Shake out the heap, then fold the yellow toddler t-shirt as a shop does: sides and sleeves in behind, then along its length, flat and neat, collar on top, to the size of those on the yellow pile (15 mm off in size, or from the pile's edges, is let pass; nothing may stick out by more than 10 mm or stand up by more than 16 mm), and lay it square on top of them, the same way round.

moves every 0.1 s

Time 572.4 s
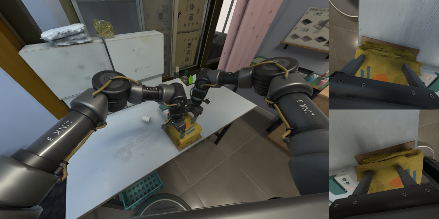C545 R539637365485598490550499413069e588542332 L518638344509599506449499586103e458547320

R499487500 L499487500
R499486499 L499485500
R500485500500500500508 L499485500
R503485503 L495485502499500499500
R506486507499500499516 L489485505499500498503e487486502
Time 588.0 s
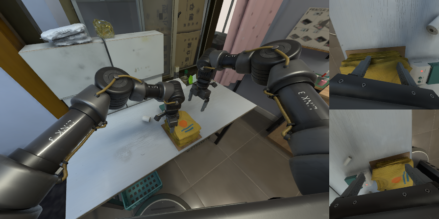C545 R550619379490599489550495414110e581531332 L508639352499600507477493597070e461545319

L500487500
L500486499
L500486499500499500506
R500500498 L499486499500497499500
R499501495501500500497 L500486498500495497511
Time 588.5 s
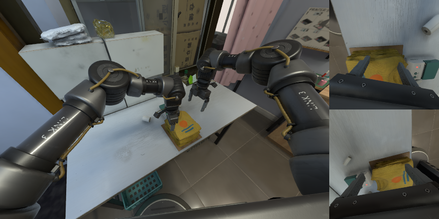C545 R550619378490599489550495414110e581531332 L508632352500600507474493596081e459540319

R499503492501500501500 L500486496500493496500
R499504490 L501486494500492495506
R500504489501501502497 L501486493499491494500
R499504488501501502495 L501487493499491494507
R500504489e515497495 L500488494500491494500
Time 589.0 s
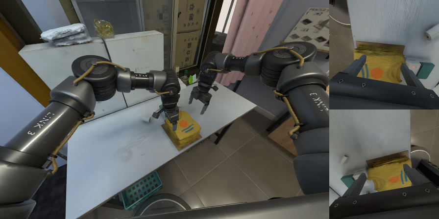C545 R549621373488599491549498413102e589531330 L509626349508599507460497592094e451537321

R500503489501500501500e512498496 L500489493500492495506
R499502491501500501500 L500490494500493495500
R498502493501500501500 L501492496499494496500
L500496498499496497500
hold
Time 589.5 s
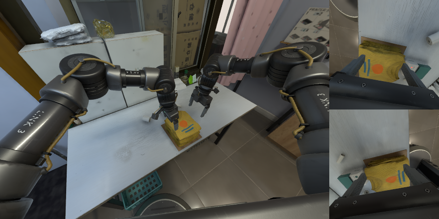C545 R549622370487599492549500413102e593531329 L509622347514599507451500587100e444536322

R500500500
L500500500
hold
R501501497501500500490 L502501498501500501491
R502503492 L505503495
R503505486502500500482 L510505490501500501483
